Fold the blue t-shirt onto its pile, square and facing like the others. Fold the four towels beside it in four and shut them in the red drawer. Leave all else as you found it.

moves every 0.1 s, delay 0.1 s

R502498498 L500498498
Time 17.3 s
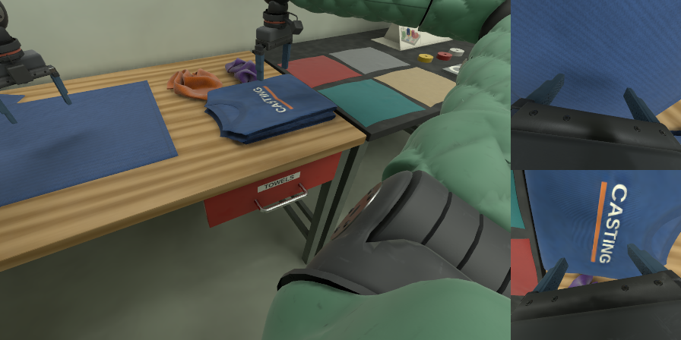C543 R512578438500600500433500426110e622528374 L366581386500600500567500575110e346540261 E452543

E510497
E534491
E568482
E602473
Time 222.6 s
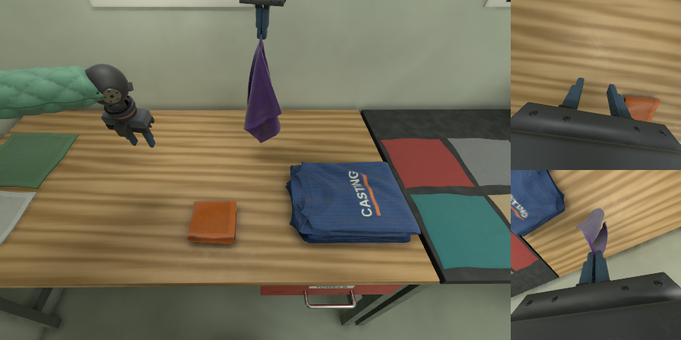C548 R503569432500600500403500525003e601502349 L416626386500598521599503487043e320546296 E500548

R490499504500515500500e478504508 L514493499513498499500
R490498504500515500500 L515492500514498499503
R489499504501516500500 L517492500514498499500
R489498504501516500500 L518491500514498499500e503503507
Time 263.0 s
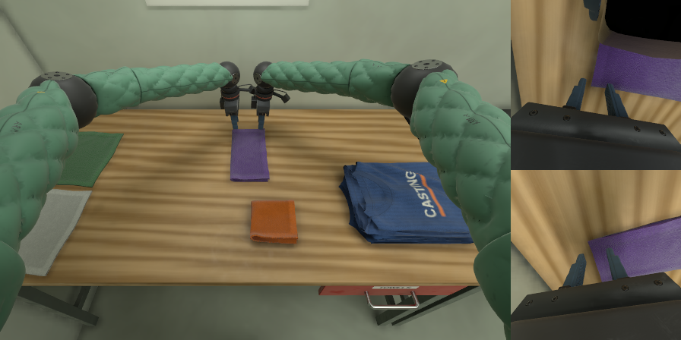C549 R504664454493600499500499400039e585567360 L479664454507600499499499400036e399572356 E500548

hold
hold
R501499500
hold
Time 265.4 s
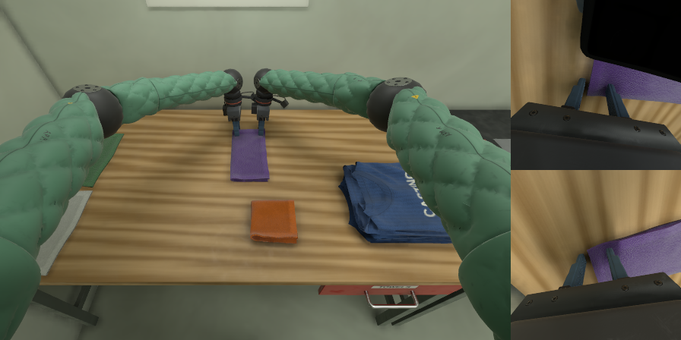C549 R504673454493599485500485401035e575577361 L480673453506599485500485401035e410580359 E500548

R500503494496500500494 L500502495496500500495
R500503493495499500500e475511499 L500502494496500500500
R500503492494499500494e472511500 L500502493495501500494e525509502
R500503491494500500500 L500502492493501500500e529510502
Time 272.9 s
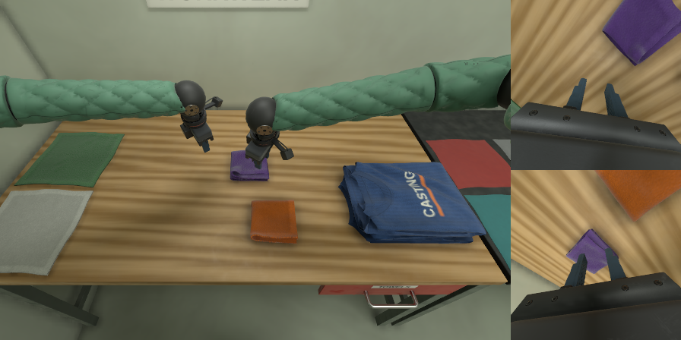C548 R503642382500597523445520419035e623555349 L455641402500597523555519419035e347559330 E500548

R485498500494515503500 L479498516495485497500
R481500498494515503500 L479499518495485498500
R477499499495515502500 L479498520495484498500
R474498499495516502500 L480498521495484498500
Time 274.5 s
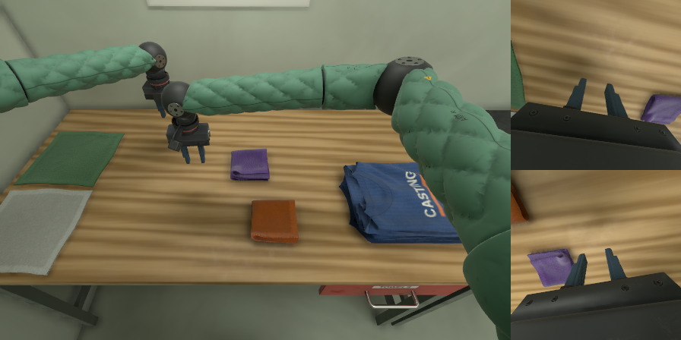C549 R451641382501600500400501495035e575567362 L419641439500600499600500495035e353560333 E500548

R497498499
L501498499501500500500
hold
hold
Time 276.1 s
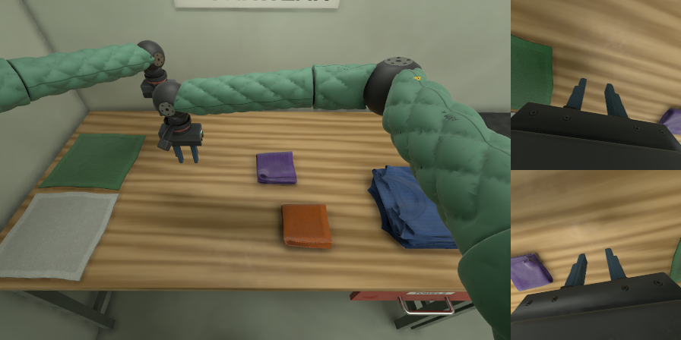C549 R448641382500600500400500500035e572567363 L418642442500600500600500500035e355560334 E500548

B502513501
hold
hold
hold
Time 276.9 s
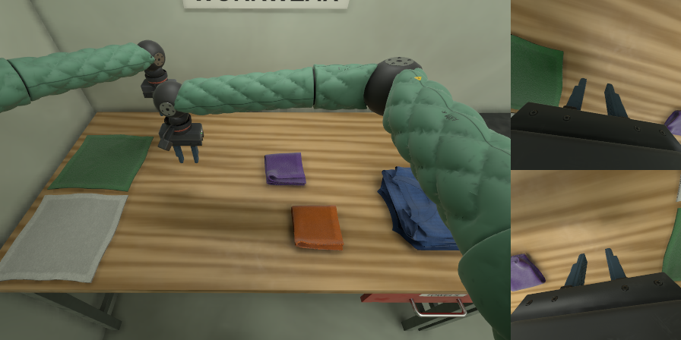C549 R447641382500600500400500500035e571567363 L417641442500600500600500499035e353560334 E500548

hold
R491499497500500501500 L497500498500500501500
R476502497500500502503 L491503498500500502503
R460506496500500503500 L483508499500500503500
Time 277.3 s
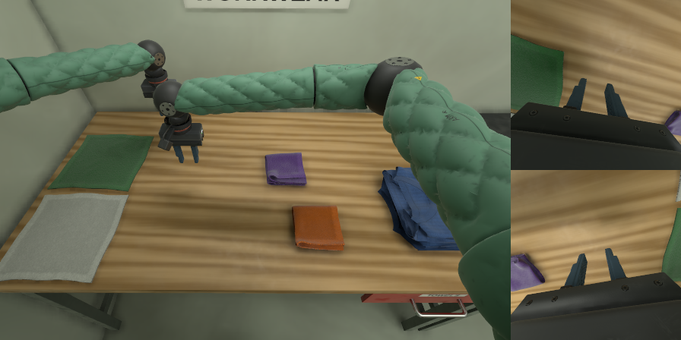C549 R446641382499600500400499500035e571567363 L417641442500600500600500499035e353560334 E500548

R452509496500500503500e454513499 L480511499500500503500
R450512496501501503500 L479513499500500503500
R451513497501501503500 L480514499501500503500
R453514497501500503500 L481514499501500503500e505508503
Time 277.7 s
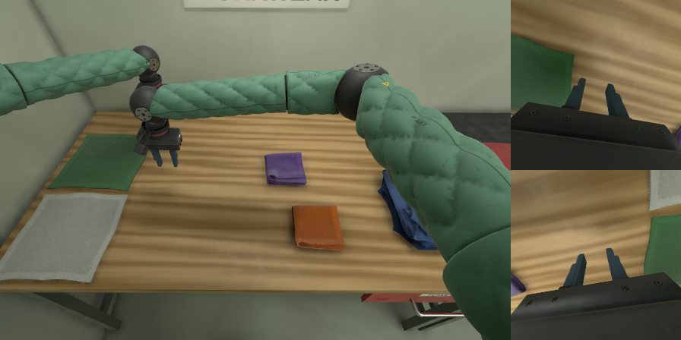C549 R428645381496600500400496500038e555571363 L410646442496600500600504500038e352562333 E500548

R454516497 L480515498e504509502
R455517498 L480516499500500501500e504511501
R454521498500500501500 L479520498e504515501
R456524499 L480522499
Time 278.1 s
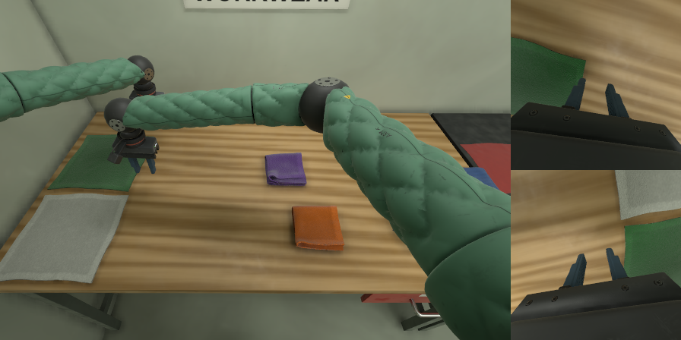C549 R409653380494600500400494500038e536577360 L401654442493600500600507500038e350564331 E500548

R459525499 L481523499
R468521499 L486518499
R478515499 L491513499
R491507499e478505491 L496504499
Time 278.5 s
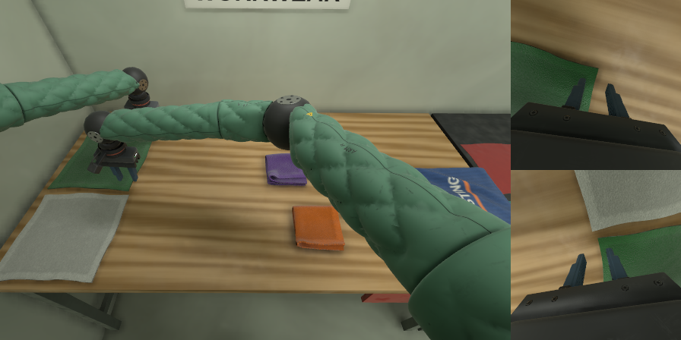C549 R392663380493600499400493500038e518584353 L394663442493600500600507500038e350569329 E500548

Re488504494
L501497499
hold
hold
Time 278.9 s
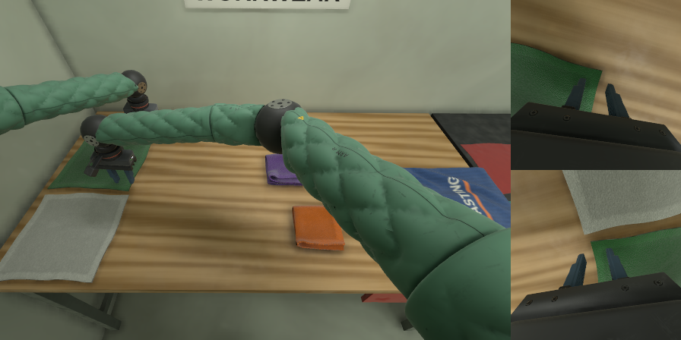C549 R389665380493600500400493500038e515584352 L392665442493600500600507499038e350569329 E500548

hold
hold
R501498498
hold
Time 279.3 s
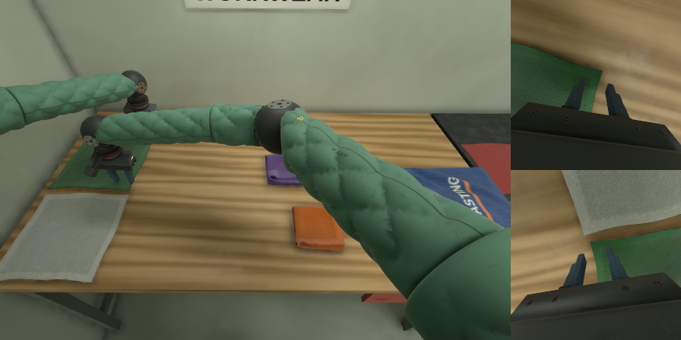C549 R389665380493600500400493500038e515585352 L392665442493600500600507499038e350570329 E500548

hold
hold
R499508500 L500508500
R497516502 L499516501
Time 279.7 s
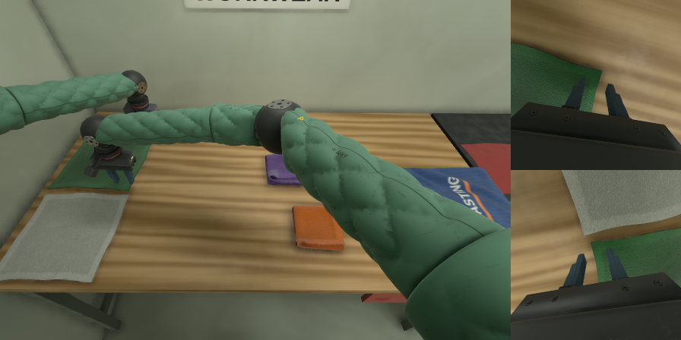C549 R389665380493600500400493500038e515585352 L392665442493600500600507499038e350570329 E500548

R497516501 L499517501
R499509500 L500509500
R501505499 L500504499e511506508
R502503499 L501503498
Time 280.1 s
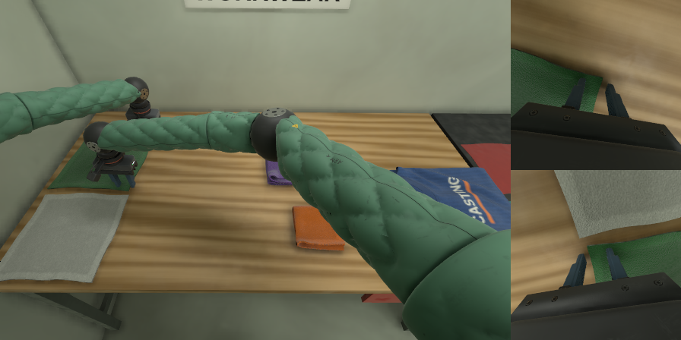C549 R388672381493600500400493500038e513588350 L392672443493600500600507499038e352573330 E500548

R502504499 L501503499
R501505499500500500495 L501504499500500501495
L499502499
R499501499500501501491 L499502499500500501491
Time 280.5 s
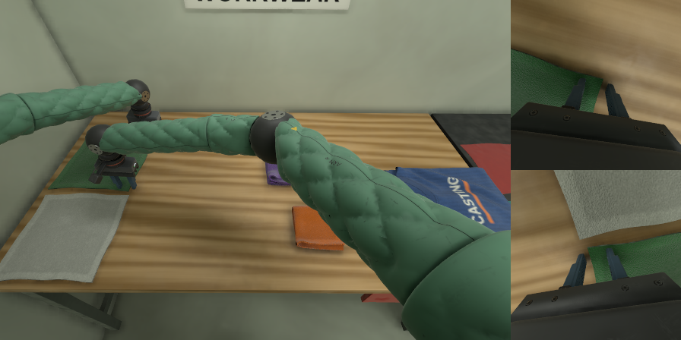C548 R388673381493600500400493500038e512590350 L391673443492600500600508500038e352573331 E500548

R497501499500501502500 L498501499500500501500
R497501499500500502495 L498501499500500502495
R497501499 L497501499500500502500
R498501499500500502495 L498501499500500502495
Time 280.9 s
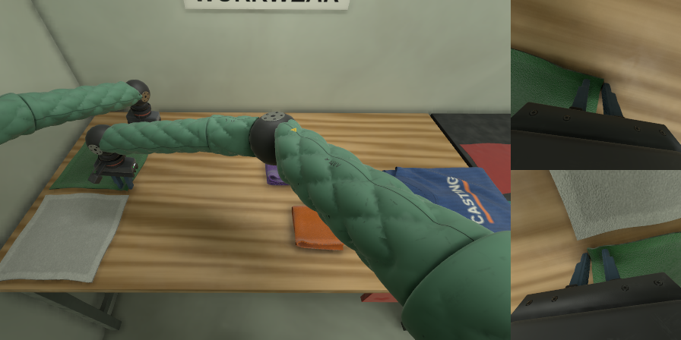C548 R386673382491600500400491501024e511590350 L390673443490600500600510500024e353573332 E500548

R497501499500500503500 L497501499500500502500
R498501499500500503496e495504497 L498501499500500503495
R497501499500500504500 L497501499500500504500
R498501499500500505494 L497501498500500504496
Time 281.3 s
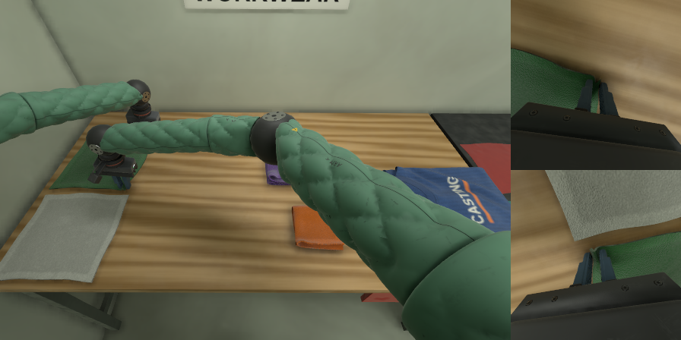C548 R385673382488599500401488501016e512590350 L389673444487599500599513500014e353573332 E500548

R497501499500500506500 L497501498500500506500
R497501499500500507497 L497501498500500507497
R497501498500500507500 L497502498500500507500
R498502498500500506500 L497502498500500505500
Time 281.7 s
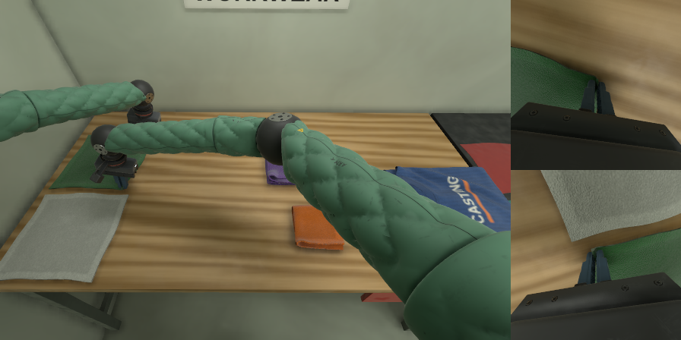C548 R384673382480598500402480501005e515592351 L388673443479598500598521500007e354572333 E500548

R498502498 L497502498500500503500
hold
R498502498500500501490
hold
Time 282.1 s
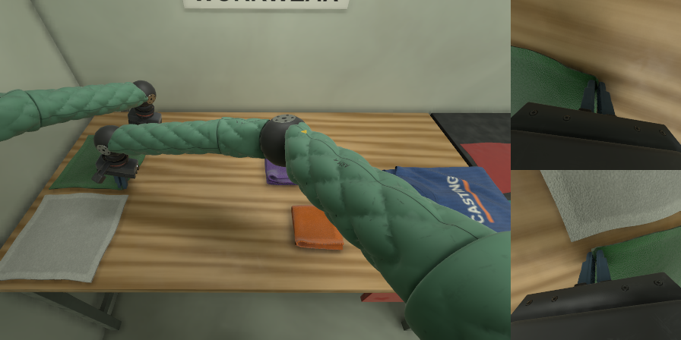C548 R384673382477597500403477501004e517593351 L387673443476597500597524500007e354571334 E500548

hold
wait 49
R503494499500500500500 L502495498
R510486500500500499500 L509487499500500500500e508498506
R519477502500500498500 L519477500500500498500e509494508
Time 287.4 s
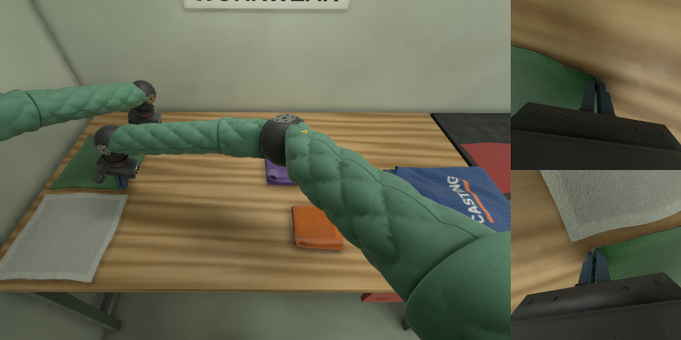C548 R384672381477597500403477501004e517593351 L388672443476597500597524500006e354571334 E500548

R527471502 L527470500e510493508
R534471502500500499500 L533470500500500499500e514495511
R536475502 L535474501e518498514
R536479502 L536479503e521499515
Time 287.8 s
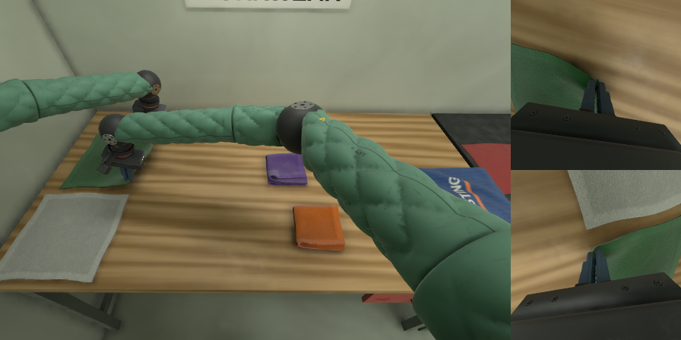C549 R394663382479598501402479501004e529587356 L398663443479598500598521500006e356566335 E500548

R537482503 L536483503e523501516
R539484503 L538484503e525501517
R540486502 L538485503e526502517
R540487502 L539486502e528502519
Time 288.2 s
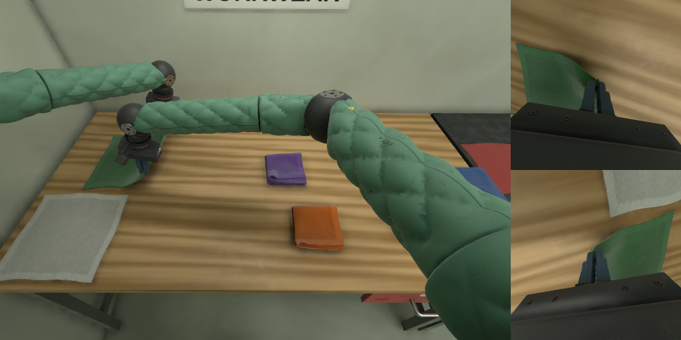C549 R409656384479598500402479501004e544583360 L412656445479598500598521500006e362564339 E500548

R541487503 L540486502
R540490502e532497502 L539489501
R540490502e533495501 L540490502
R539492501e533499499 L539492502
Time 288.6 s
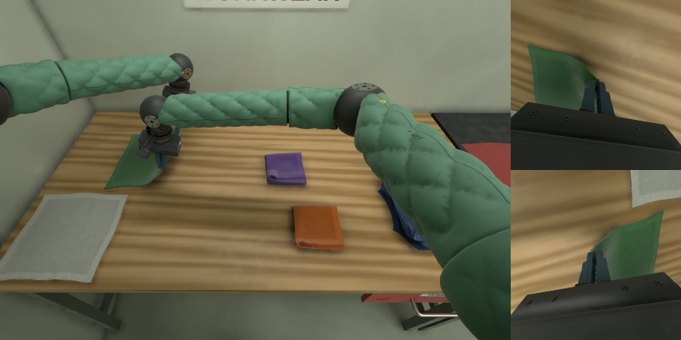C549 R425651385479598500402479501004e560579361 L427651446479598500598521500006e369562345 E500548

R540492501e534500498 L539492501
R541493501e534499497 L539493501
R542493501 L540493501
R542494501 L541493501
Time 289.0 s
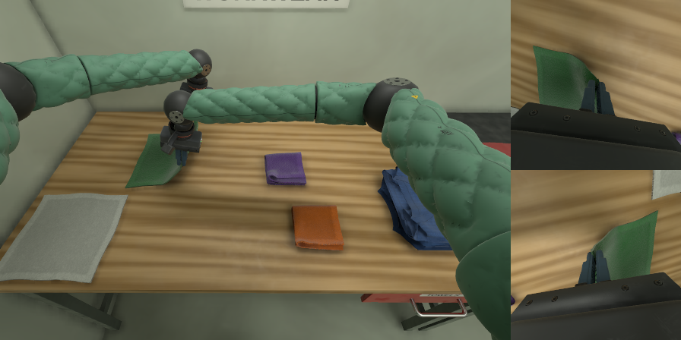C549 R441648386479598500402479501004e576577361 L443648447479598500598521500006e378562350 E500548

R541495501 L539494501
R541495501e534499493 L540495501e537505514
R542496501e534498492 L541496500e539505514
R542496501e534498491 L541495501e540506513
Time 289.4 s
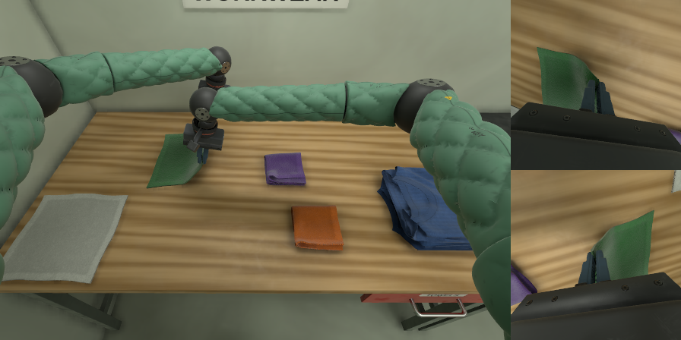C549 R457647387479598500402479501004e591576358 L459647448479598500598521500006e388562354 E500548

R541496500 L540496500e538508511
R541496500 L541496500e542508512
R541497501 L541496501e542508510
R542497501 L541496501e543508509
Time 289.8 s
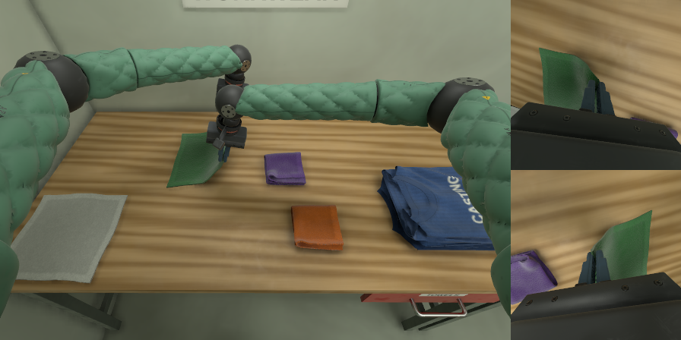C549 R474645387479598500402479501004e606573354 L475646448479598500598521500006e400562359 E500548

R539498500 L538498500e542509508
R532497500 L532497500
R521499499 L521498499
R511499499 L510499499
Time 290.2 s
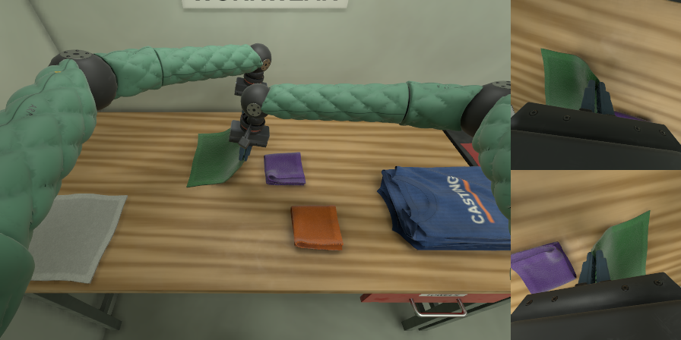C549 R489645388479598500402479501004e619572348 L490645449478598500598522500006e412563362 E500548

L501499499
hold
hold
hold
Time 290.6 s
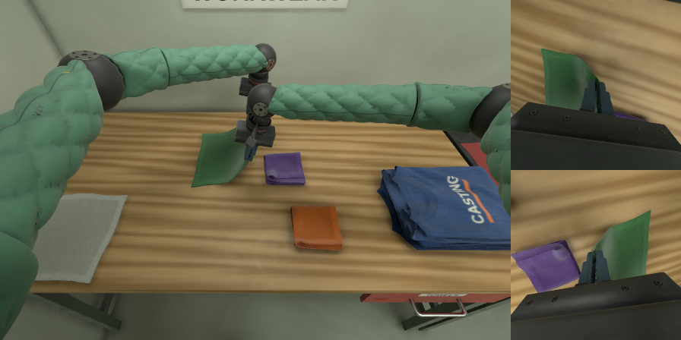C549 R492645388479598500402479501004e622572347 L493645449479598500598521500006e415563362 E500548

hold
L499498498
L498498498
hold
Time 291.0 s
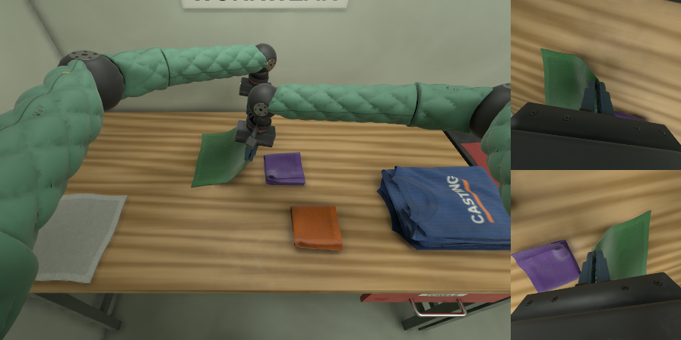C549 R493645388479598500402479501004e622572346 L493645449478598500598522500006e415563362 E500548

L498498499
hold
hold
R494498499500500497500 L494498498500500496500
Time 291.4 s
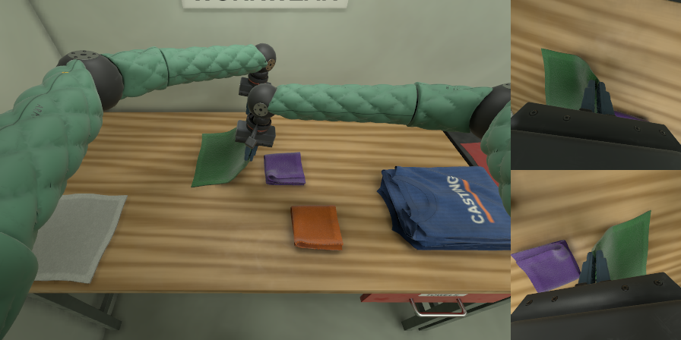C549 R493645388479598500402479501004e622572347 L493645449479598500598521500006e414563362 E500548

R487497498500500493500 L487497498500500492500
R478496497500500488500 L478497498500500489500
R474497497501500486500 L476497497500500486500
R474498497501500485500e448488522 L474498497500500485500e468514489
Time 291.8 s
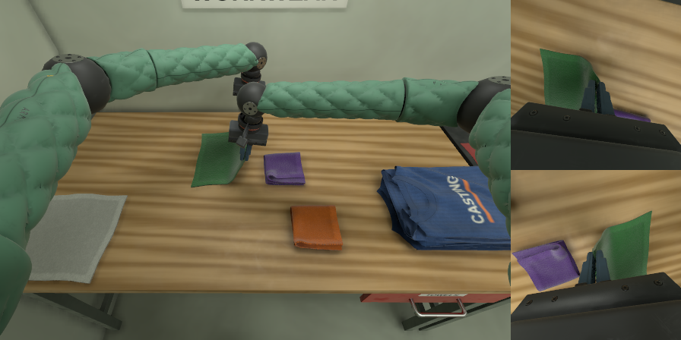C549 R488645388487599500401487501004e613570351 L488645449487599500599513500006e405565360 E500548

R475498497500500485500 L475498497500500485500e469514488
R475499497500500485500 L476499496500500485500e471516488
R475502496500500485500 L475502497500500485500e471519486
R476505497500500486500 L476505498500500486495
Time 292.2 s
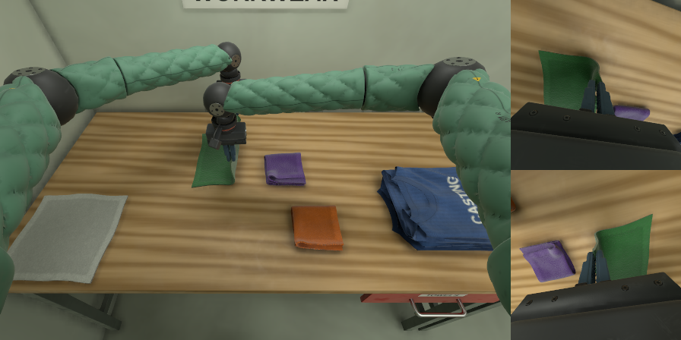C549 R478645387509600500400509501004e594565359 L478645448509600500600491500006e389569354 E500548

R477508497500500486500 L476508497500500486500
R478510497500500485500 L478509497500500486500
R478510497500500485500 L478510497500500485500
R479511498500500485500 L480512497500500485500
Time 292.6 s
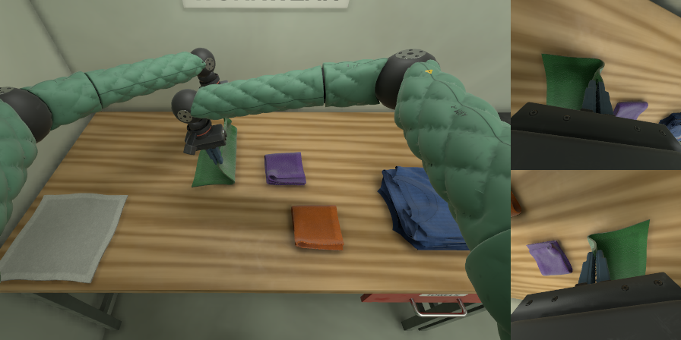C549 R469648386529596500404529501004e573563363 L469648447528596500596472500004e376576347 E500548

R480513498501500484500e441507499 L479514498500500484500
R482515498501499484500e439505497 L482514498501500485500
R482515498500499485500e437502495 L482515498501500485500
R483516498500500486500e439501492 L484516498500500485500
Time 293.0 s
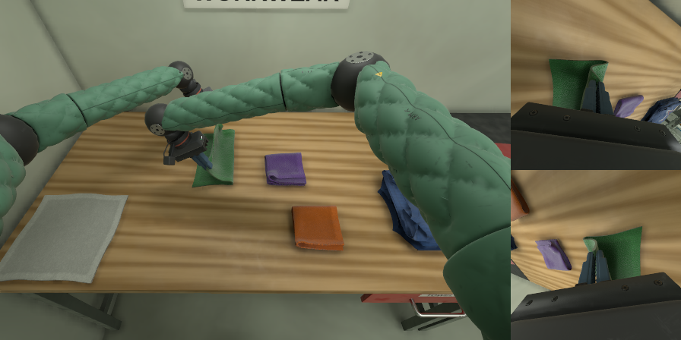C549 R460654386549587500413549501004e551565363 L460654447549587500587451500004e368586339 E500548

R484516498501500487500e440507490 L484517498500500486500
R485518498501500488500e446517487 L485518498500500488500
R486519498500500489500 L486520498500500489500
R489515499500500492500 L490515499500500491500
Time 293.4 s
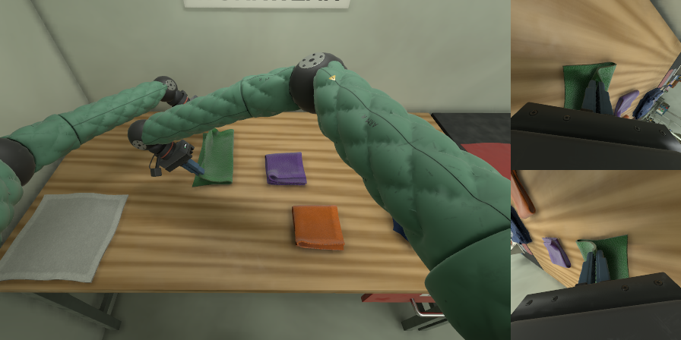C549 R453662386565576500424565501004e530565360 L454662446565576500576435500004e365596333 E500548

R493512498500499494500 L493511499500500494500
R498504499 L497504499
hold
hold
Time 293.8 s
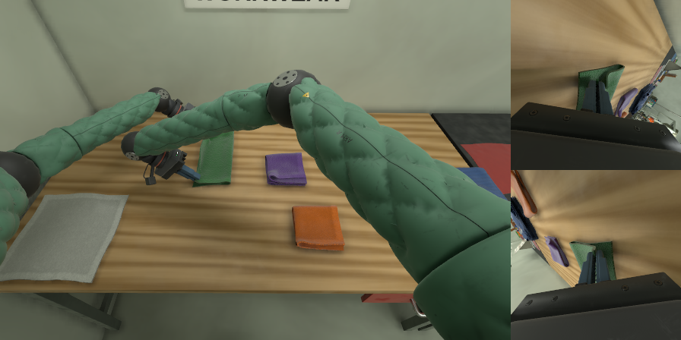C549 R450667385572570500430572500004e521571357 L450667446572570499570428500004e365602330 E500548

R501499499
hold
L500498499500500499500
hold
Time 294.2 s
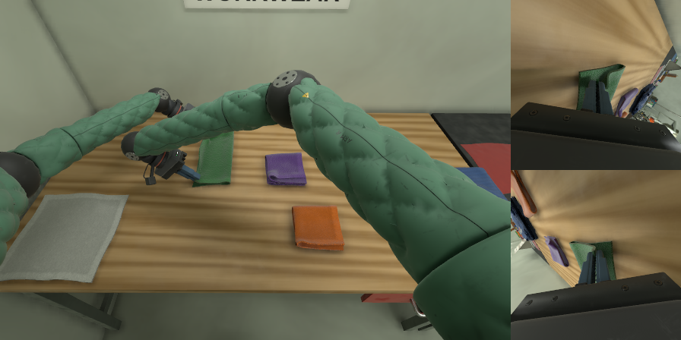C549 R450667386571570500430571500004e520571357 L450667447571570499570429499004e365602330 E500548

hold
hold
hold
hold
R501499499500500499510 L501498499500500500510
